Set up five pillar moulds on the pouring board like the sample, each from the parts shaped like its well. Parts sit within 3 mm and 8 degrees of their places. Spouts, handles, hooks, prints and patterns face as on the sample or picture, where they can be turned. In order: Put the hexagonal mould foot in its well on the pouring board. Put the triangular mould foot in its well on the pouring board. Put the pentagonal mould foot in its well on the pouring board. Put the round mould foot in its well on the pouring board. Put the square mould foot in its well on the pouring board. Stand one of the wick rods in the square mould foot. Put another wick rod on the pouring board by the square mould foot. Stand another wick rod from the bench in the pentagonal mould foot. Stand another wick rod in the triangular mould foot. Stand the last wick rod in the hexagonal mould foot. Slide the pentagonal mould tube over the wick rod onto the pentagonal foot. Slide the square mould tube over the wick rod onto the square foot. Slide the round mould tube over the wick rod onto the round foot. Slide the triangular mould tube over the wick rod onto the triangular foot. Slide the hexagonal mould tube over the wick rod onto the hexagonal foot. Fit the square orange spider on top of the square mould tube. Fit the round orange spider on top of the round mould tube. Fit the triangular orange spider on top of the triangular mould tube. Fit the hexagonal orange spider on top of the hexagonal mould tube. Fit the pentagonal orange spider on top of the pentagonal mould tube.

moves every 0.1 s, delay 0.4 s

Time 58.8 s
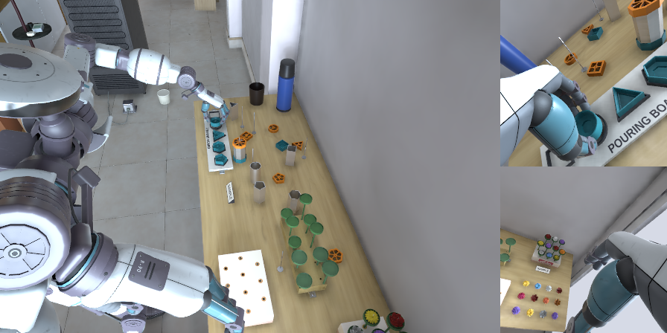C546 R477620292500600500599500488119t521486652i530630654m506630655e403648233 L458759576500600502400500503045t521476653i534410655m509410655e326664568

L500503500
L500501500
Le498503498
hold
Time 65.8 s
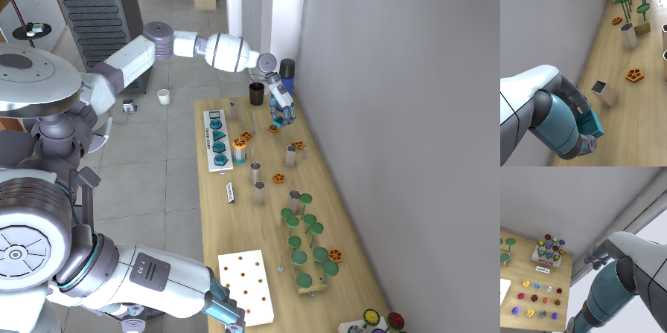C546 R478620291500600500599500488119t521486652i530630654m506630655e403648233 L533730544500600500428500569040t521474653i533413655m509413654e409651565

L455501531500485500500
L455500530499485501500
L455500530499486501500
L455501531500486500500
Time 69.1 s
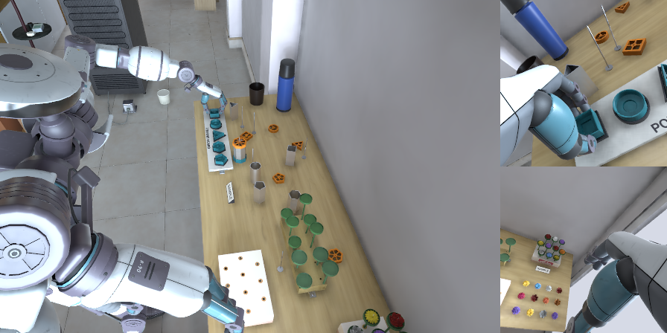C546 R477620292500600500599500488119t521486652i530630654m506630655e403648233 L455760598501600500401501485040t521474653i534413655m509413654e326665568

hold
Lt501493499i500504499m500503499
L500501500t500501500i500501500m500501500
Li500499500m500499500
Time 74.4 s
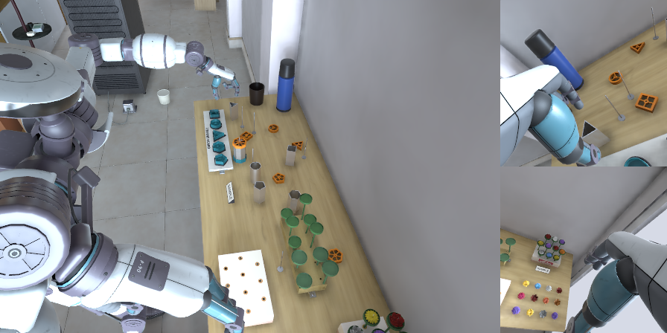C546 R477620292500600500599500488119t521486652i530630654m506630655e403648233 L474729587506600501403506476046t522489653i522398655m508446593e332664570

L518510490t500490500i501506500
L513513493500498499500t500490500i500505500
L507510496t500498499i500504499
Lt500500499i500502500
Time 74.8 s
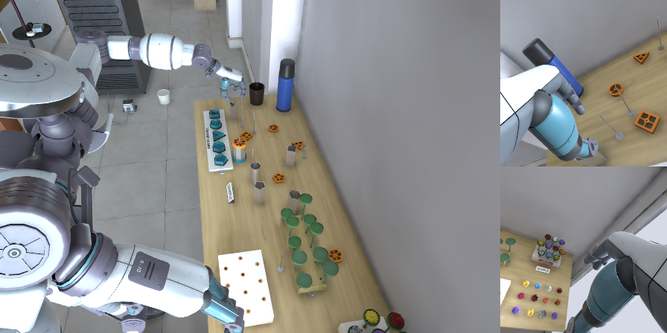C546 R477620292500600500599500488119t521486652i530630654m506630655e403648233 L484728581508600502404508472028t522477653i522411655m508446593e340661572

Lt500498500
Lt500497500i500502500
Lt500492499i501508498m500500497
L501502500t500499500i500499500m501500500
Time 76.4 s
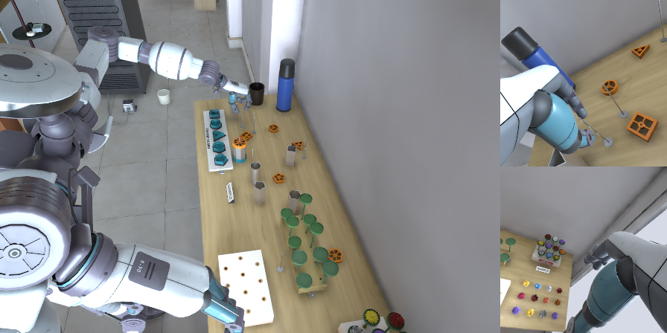C546 R477620292500600500599500488119t521486652i530630654m506630655e403648233 L491744578509599504405510469011t522465654i524420654m508446593e350659574

L499503499t500494500i500502501
L500502500t500494500
Lt499495500i500504500
Lt500495500i501506500
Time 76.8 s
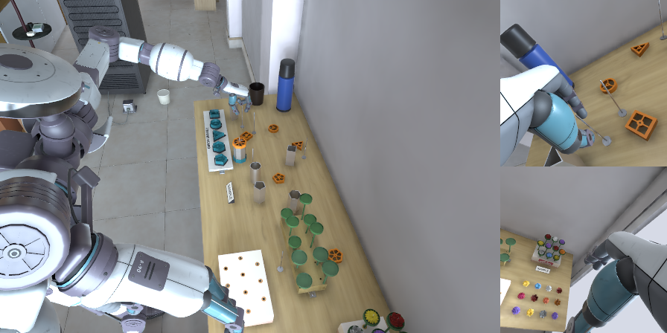C546 R477620292500600500599500488119t521486652i530630654m506630655e403648233 L491746578510599504406510469011t522465654i524420654m508446593e350659574

Lt500495500i501506500
Lt500495500i500505500
Lt500495500i500506500
Lt500495500i501506500
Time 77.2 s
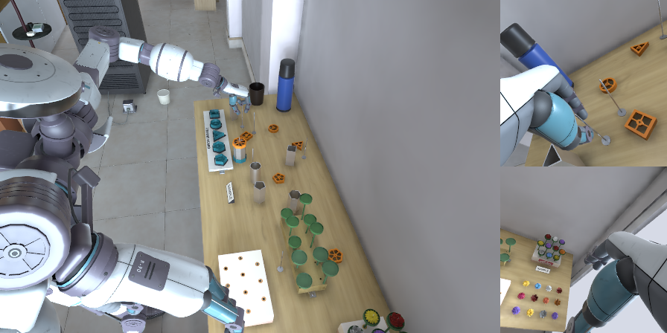C546 R477620292500600500599500488119t521486652i530630654m506630655e403648233 L490746578510599504405510469004t521458654i523422655m508446593e351659574

Lt500495500i501506500
Lt500498499i500503499
Lt500495498i500505498m500500497
Li501505498m501501496
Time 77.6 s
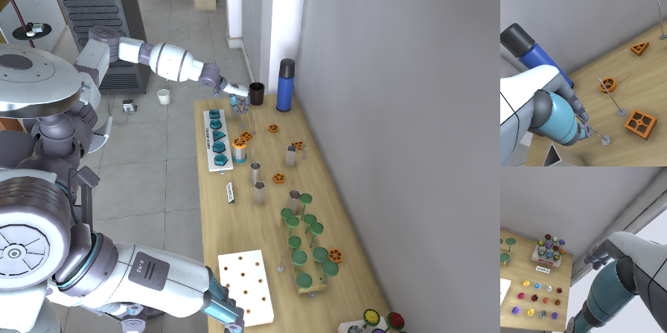C546 R477620292500600500599500488119t521486652i530630654m506630655e403648233 L490746578510599504405510469000t522452654i524429655m508446593e351659574

L500500500t501493498i501506498
L500496500m500500496
L500490500m500500496
L500485500
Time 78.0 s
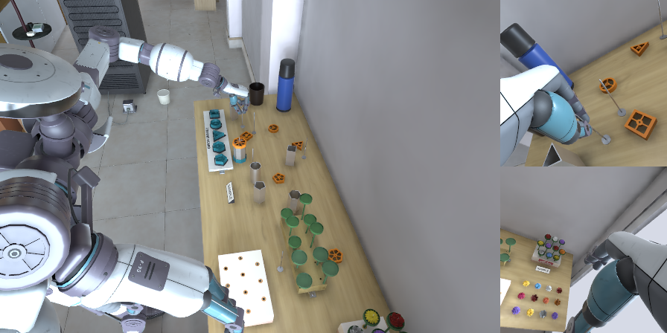C546 R477620292500600500599500488119t521486652i530630654m506630655e403648233 L490746578510599504405510469000t521451653i524431655m508446591e351659574

L500483500m500500497
L500489500
L500496500
Lm500499499
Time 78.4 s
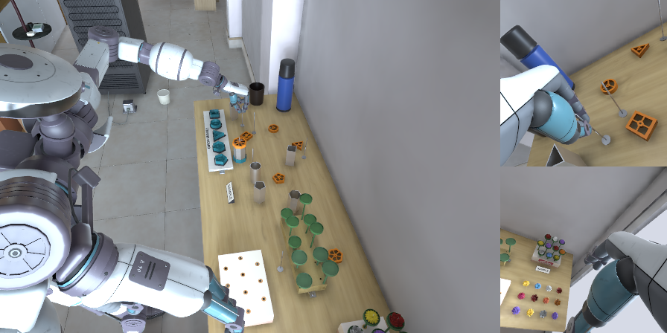C546 R477620292500600500599500488119t521486652i530630654m506630655e403648233 L490744578509599504405510469000t521450653i525432655m509446586e350659574

hold
L500499500
L500493500
L500486500
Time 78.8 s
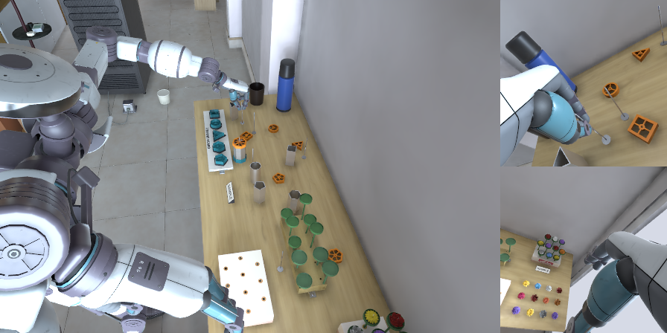C546 R477620292500600500599500488119t521486652i530630654m506630655e403648233 L490740578509599504405510469000t521450653i525432655m509446584e349659574

L499478500
L497473501
L492467504e486504497
L485465508e479508495
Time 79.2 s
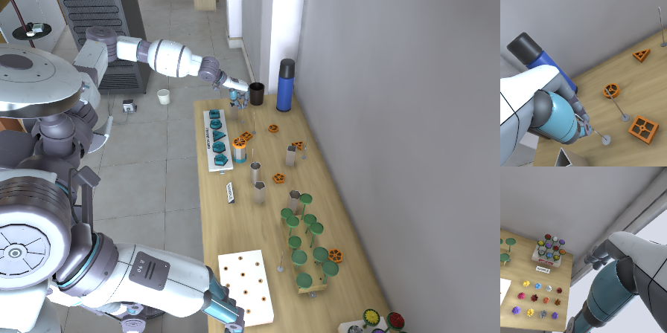C546 R477620292500600500599500488119t521486652i530630654m506630655e403648233 L491738578510599504406510469000t521450653i525432655m509445583e348659574

L473470515
L462478521
L454494525
L454501526e457516486
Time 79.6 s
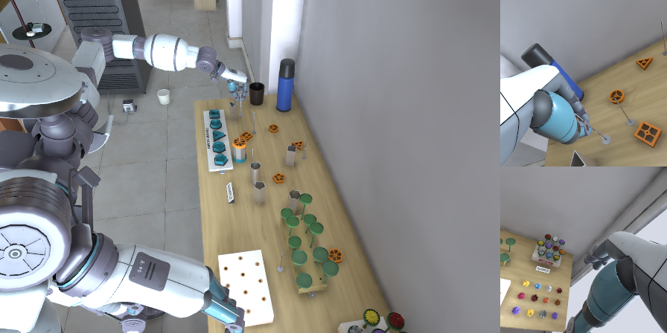C546 R477620292500600500599500488119t521486652i530630654m506630655e403648233 L488726579510599504405510469000t521450653i525432655m509445583e345659573

L455510525
L459517523
L467525518
L477529513e482507491
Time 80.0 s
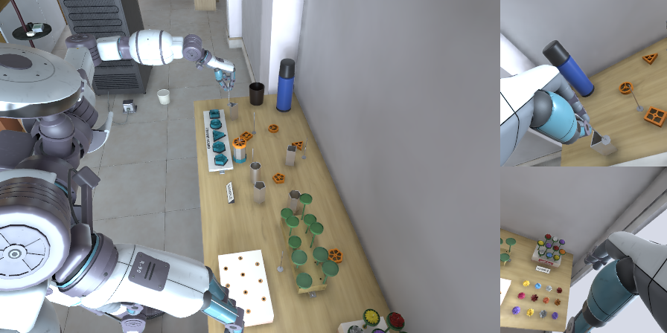C546 R477620292500600500599500488119t521486652i530630654m506630655e403648233 L472719588510599504406511469000t521450653i525432655m509445583e329664569

L487530507
L495526503
L499520501
L500514500
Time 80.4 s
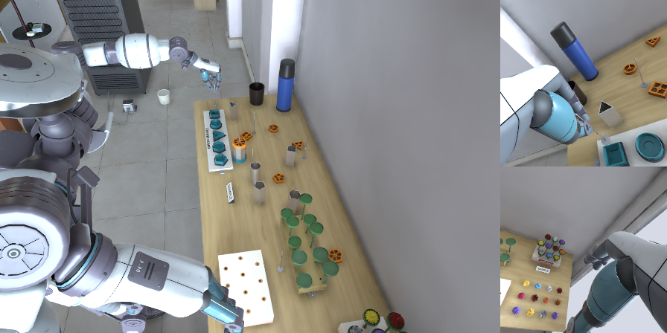C546 R477620292500600500599500488119t521486652i530630654m506630655e403648233 L456727597510599504405510469000t521450653i525432655m509445583e315669564

hold
L500502499501500500500
hold
hold
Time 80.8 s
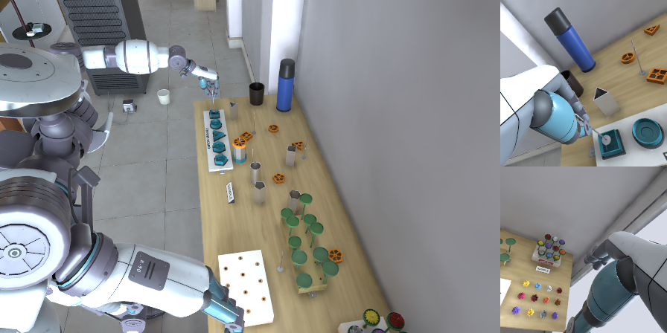C546 R477620292500600500599500488119t521486652i530630654m506630655e403648233 L454737598510599503405510469000t521450653i525432655m509445583e313670563

L500501500
L500503500
L500504500
L501504500
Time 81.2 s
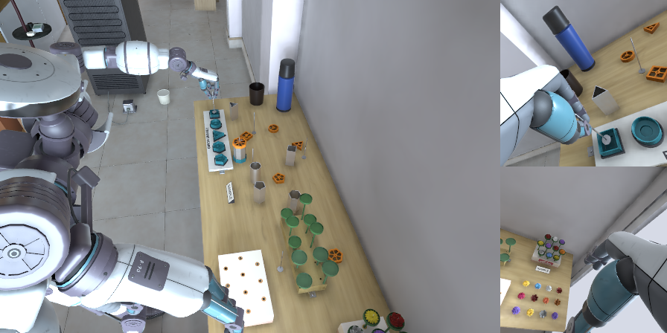C546 R477620292500600500599500488119t521486652i530630654m506630655e403648233 L454738598510599504405510469000t521450653i525432655m509445583e313670563

L500505500t503494499e501502500
L500506500e502504500
L500506500
L500505500
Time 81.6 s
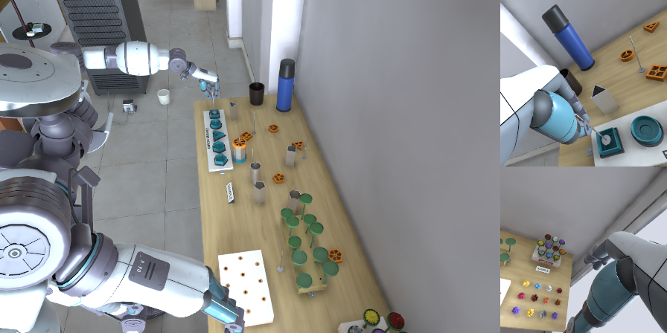C546 R477620292500600500599500488119t521486652i530630654m506630655e403648233 L454739598510599504405510469000t521450653i525432655m509445583e313670563

L499504500
hold
Lt499497498
Lt499496498
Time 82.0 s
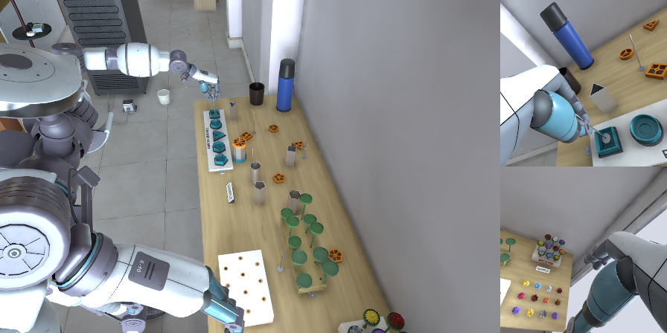C546 R477620292500600500599500488119t521486652i530630654m506630655e403648233 L454741598510599504405510469000t522450654i525432655m509445583e314670563

hold
Li501505499
Li501505499
hold
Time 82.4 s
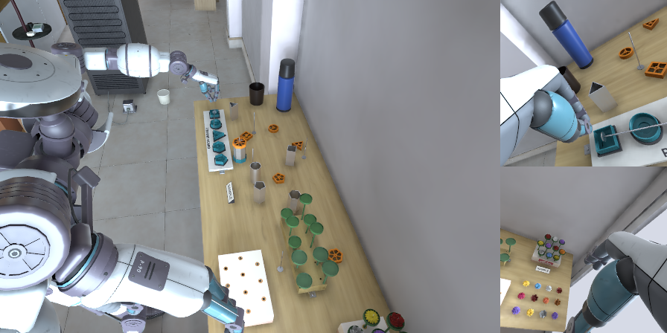C546 R477620292500600500599500488119t521486652i530630654m506630655e403648233 L454742598509599504405510469000t523449653i525433655m509445583e314670563

Lt500496499i501504499
Li500503499m500500501
Lt499497499
Lm500500501
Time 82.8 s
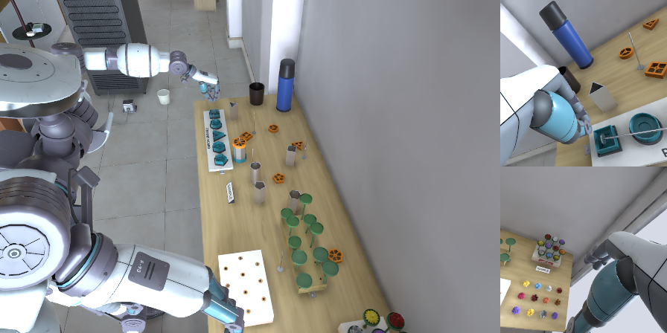C546 R477620292500600500599500488119t521486652i530630654m506630655e403648233 L454742598510599504405510469000t522449653i525433655m509445583e314670563

Lm500500501
hold
hold
Li501502499
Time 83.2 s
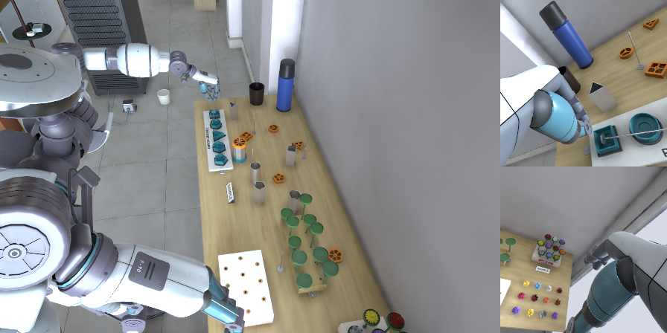C546 R477620292500600500599500488119t521486652i530630654m506630655e403648233 L454742598510599504405510469000t522450653i525433655m509445584e314670563

hold
L500501499502501501500t500499499i500501500m500500501
L500503496505502502500t500506499i499495500m500500504
L501506492509503503500t500512500i499489500m500500507
L501509490513505504500t500513500i499488500m500500507
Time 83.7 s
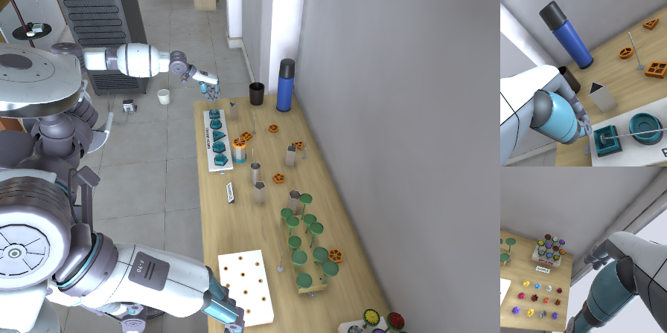C546 R477620292500600500599500488119t521486652i530630654m506630655e403648233 L454742598510599504405510469000t522450653i525433655m509445585e314670563

L501511488516506505500i499491500
L500512487517506505500e502503500
L500511487517506505500
L500511488516506505500
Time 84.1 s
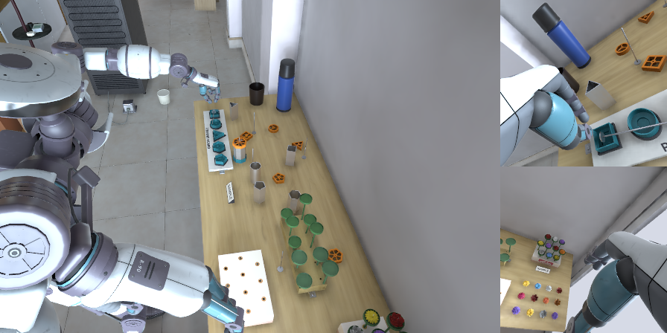C546 R477620292500600500599500488119t521486652i530630654m506630655e403648233 L454744596507599513404510473001t522457653i524426655m509446590e314670563

L500512487516506505500
L501512487517506505500
L500512488517506505500e512492506
L500512489516506505500t500499500e515486508
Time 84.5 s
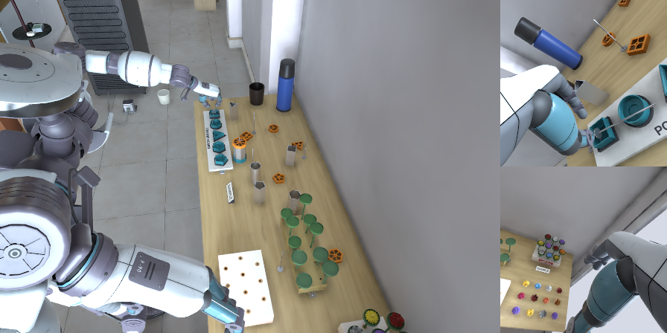C546 R477620292500600500599500488119t521486652i530630654m506630655e403648233 L454748592502593537402508484011t522464653i524420655m509445593e315670564

L500510490513505504500e516488507
L500508493510504503500e513493505
L499505496506502502500e508495504
L499502498
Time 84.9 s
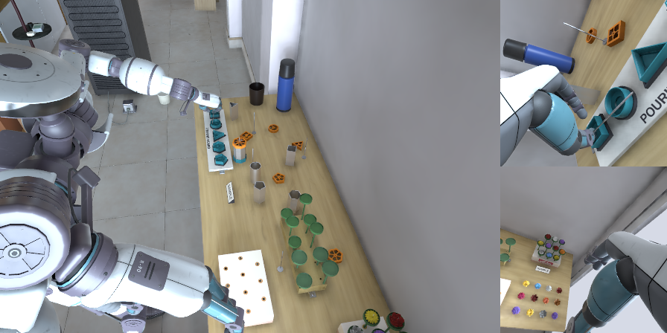C546 R477620292500600500599500488119t521486652i530630654m506630655e403648233 L453753588500581558400504495011t522464653i524420655m509445593e319669565

hold
L500500500500500500500
hold
hold
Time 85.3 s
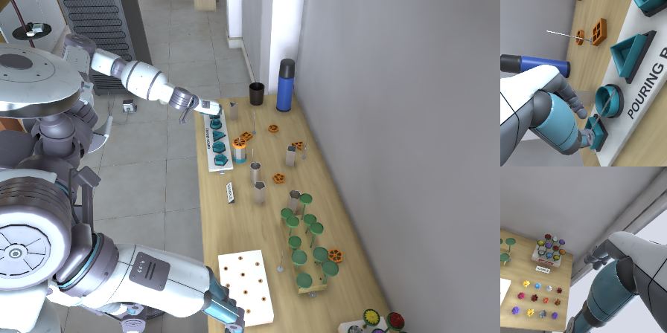C546 R477620292500600500599500488119t521486652i530630654m506630655e403648233 L453755586500573568400500500010t522463653i524420655m509445593e324665568

L500501502
L500503503
L500505502e505495503
L500506501e507494503
L500506500e507494503
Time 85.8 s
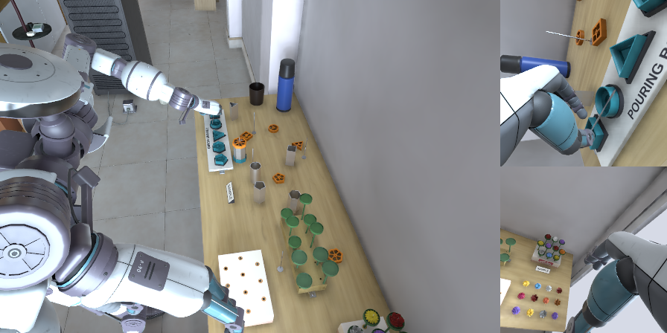C546 R477620292500600500599500488119t521486652i530630654m506630655e403648233 L453755586500573568400500500010t522463653i524420655m509445593e325664568

Re502502500 L500507500e507495502
L500506500e507495502
L500508500e506497502
L501503501e505497501
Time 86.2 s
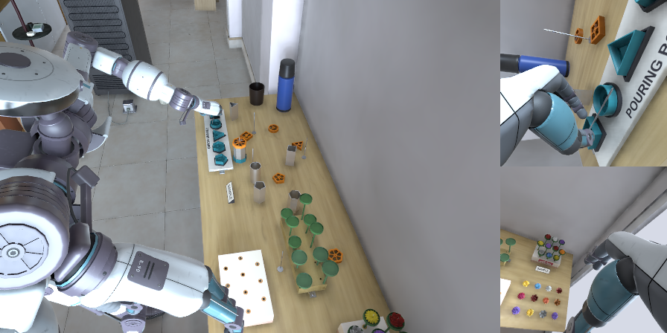C546 R477620292500600500599500488119t521486652i530630654m506630655e402647232 L453757587500573568400500500010t522463653i524420655m509445593e326663568

hold
hold
L500500499t500501500
L500501499t500498500i500503500
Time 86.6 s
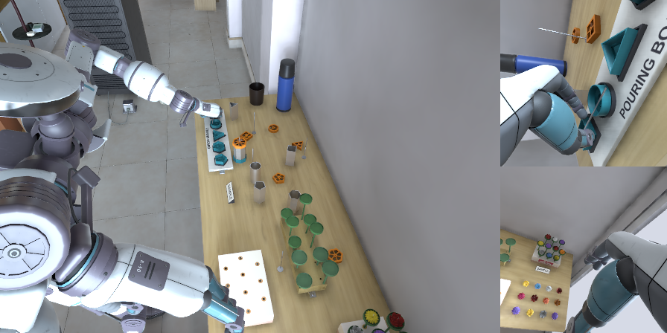C546 R477620292500600500599500488119t521486652i530630654m506630655e403648233 L454760587500573568400500500010t522463653i524420655m509445593e329661569

L500502499t500499500i500501500
Lt500496499i500504499m500500497
Lt500499500i500502500m500501500
Lt499497501i500503501
Li500502501m500500501
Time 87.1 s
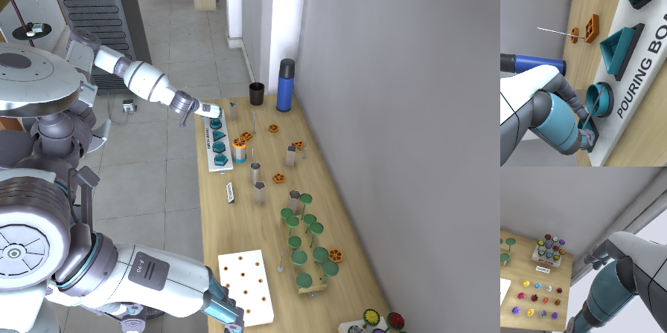C546 R477620292500600500599500488119t521486652i530630654m506630655e402648232 L453761587500573568400500500010t522463653i523420655m509445593e330661570

Lt500497500i501505500
Lt500495500i501507500
Lt500495500i501506500
Lt500496500i501506500
